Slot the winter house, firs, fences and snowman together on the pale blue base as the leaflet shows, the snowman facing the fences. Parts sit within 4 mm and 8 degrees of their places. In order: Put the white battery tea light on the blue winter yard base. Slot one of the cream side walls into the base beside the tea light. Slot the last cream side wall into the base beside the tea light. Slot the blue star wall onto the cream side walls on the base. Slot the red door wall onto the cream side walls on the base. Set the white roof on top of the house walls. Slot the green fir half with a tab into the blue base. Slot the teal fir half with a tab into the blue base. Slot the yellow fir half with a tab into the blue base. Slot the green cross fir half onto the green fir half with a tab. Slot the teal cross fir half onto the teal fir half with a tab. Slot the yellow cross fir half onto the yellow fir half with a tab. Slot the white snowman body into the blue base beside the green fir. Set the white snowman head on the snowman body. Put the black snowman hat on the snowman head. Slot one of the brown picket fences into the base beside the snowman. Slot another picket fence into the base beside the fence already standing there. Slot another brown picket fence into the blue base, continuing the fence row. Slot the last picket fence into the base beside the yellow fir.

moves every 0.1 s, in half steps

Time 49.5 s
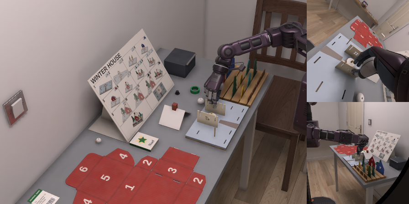C540 R549795598499600496441496419014t513526604i520553606m505552605r492533555l482533550e626740626

R510440524500520500500e528456513
R514448537500528502500
R517458543500534502500
R520466552500538500500
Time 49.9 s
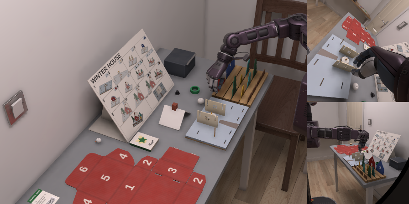C540 R552785605497600496427495431014t513526604i520552606m505552605r492534556l482533550e633732628

R521474556500540500500
R522478560500540500500
R523482558500540500500e548476506
R523486558500540500500
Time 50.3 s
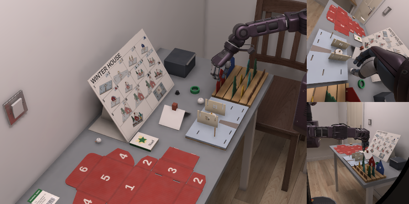C540 R557780617496600496411495454014t513526604i520552606m505552605r492534556l482533550e643728630

R522490560502540502500
R522494560502540502500
R522492562502540500500
R522492562502540500500
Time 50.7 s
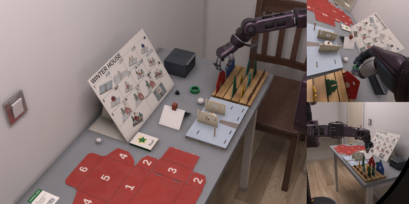C540 R561778630494600498402494481014t513526604i520552606m505552605r492534556l482533550e651725630

R522494562500540500500e527482498
R522494560500540500500
R524494561502542500500
R522494560502542500500
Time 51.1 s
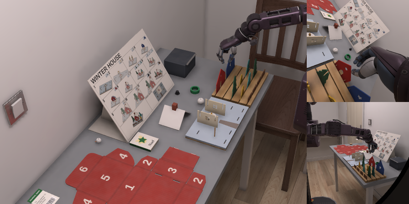C540 R566777643494600500401494510014t513526604i520552606m505552605r492534556l482533550e656722630

R522494562502540500500
R524496563502540500500
R524498563502538500500
R523502567502532500500
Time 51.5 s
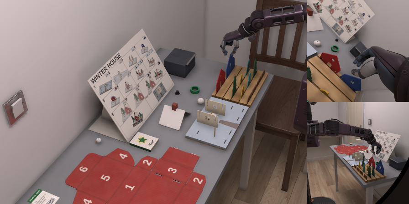C540 R571777657493600502407493537014t513526604i520552606m505552605r492534556l482533550e658721630

R525508569502526500500
R520516554502516500500e498508502
R513522533e496506501
R506526513
